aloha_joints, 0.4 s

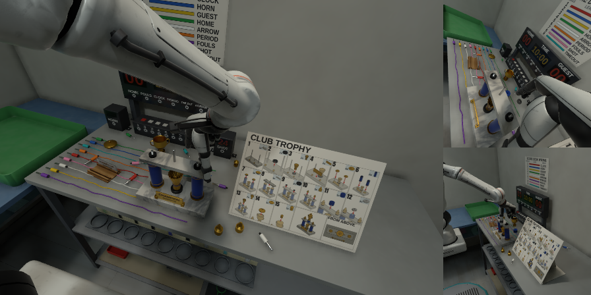R joints 25 3 120 31 57 -107, 538 -79 214, 0 1 -100, 79 62 1, 136, tips 22 -14 175, 33 145 178, 9 148 177, -14 57 94, -31 55 84. Torso joints 574. Base. Camera 92 -240 634, 77 16 -62, 26 -96 8
[0.440, 0.058, 2.088, 0.544, 0.997, -1.875, 1.00, 0.022, -0.014, 0.175, 0.033, 0.145, 0.178, 0.009, 0.148, 0.177, -0.014, 0.057, 0.094, -0.031, 0.055, 0.084, 0.574, 0.000, 0.000, 0.000]

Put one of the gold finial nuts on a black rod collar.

[0.473, -0.022, 2.180, 0.595, 0.817, -1.632, 0.75, 0.022, 0.008, 0.177, 0.033, 0.129, 0.178, 0.009, 0.125, 0.177, -0.014, 0.057, 0.093, -0.030, 0.055, 0.084, 0.574, 0.000, 0.000, 0.000]
